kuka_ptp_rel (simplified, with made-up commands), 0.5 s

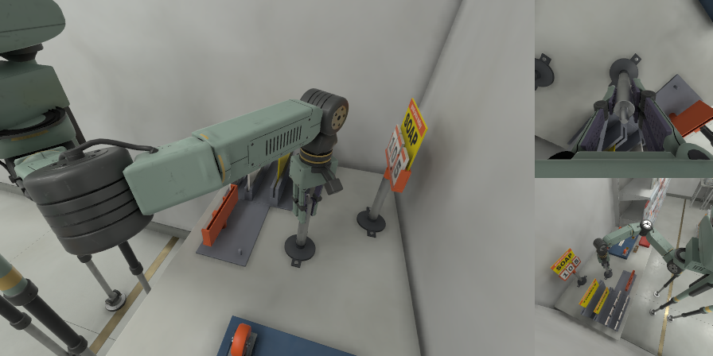R joints 32 110 -90 90 -70 90 110, 751 138 138, 0 0 -100, -79 -62 0, 24. Torso joints 619. Base. Camera 760 -303 562, -19 77 -61, 97 25 2

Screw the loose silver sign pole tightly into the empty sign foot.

PTP_REL {A1 -0.03, A2 3.28, A3 -3.32, A4 0.00, A5 3.34, A6 -3.13, A7 41.00}
GRIP(34.0)
